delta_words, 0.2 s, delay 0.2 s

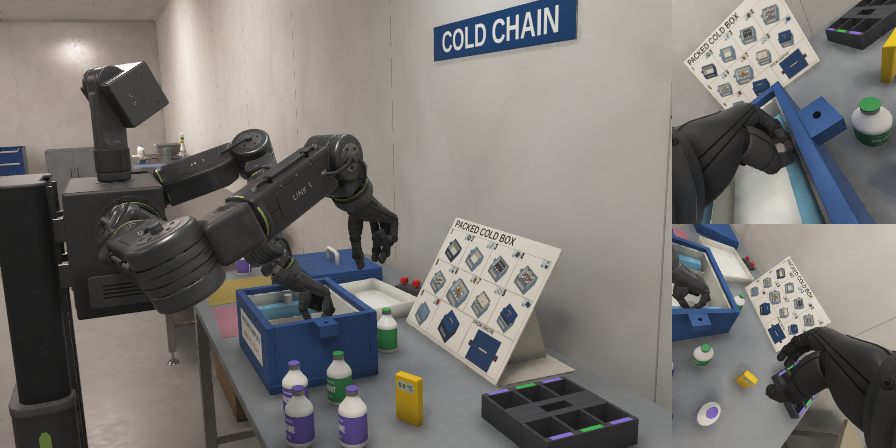R 45 250 1017, 1 100 0, 64 0 77, 34, tips 13 16 105, 20 63 105, 5 62 105, -9 34 55, -18 33 50. L -56 444 1251, 4 99 -10, -92 0 -39, 4, tips 10 -29 104, 18 -39 101, 2 -54 106, -8 -36 47, -18 -35 43. Base. Camera 563, -1 18 98, 100 4 0

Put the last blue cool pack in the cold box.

R away 1 tipaway 0 open 1t500499499i500500500m499500500r500500500l500500500 L down 3 away 1 tipaway 0 open 1t500501500i500499500m500499500r500500500l500500500 B500500500
